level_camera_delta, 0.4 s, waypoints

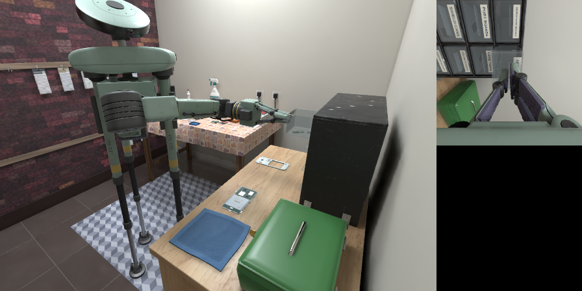R 205 187 648, 82 1 -58, 1 -100 -1, 2. Camera 451, -1 39 92, 100 1 0

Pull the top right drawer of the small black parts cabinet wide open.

R466496524500499500498
